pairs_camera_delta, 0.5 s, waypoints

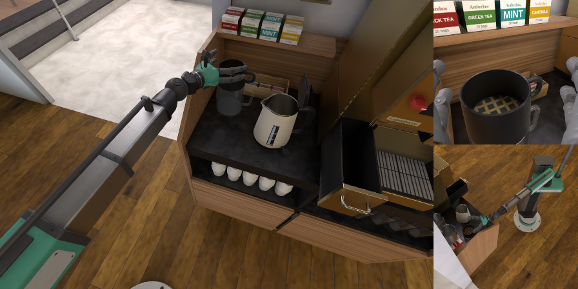R 44 -304 733, 70 -53 48, 71 58 -39, 126, tips 18 -74 147, 18 74 146, -18 74 147, -18 -74 147. Camera 703, 1 -56 -83

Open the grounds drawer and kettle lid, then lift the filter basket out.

position x=+10 y=-8 z=+49 rotation rx=-6.0 ry=-5.5 rz=+2.6 index index_x=+0 index_y=+0 index_z=+0 middle middle_x=+0 middle_y=+0 middle_z=+0 ring ring_x=+0 ring_y=+0 ring_z=+0
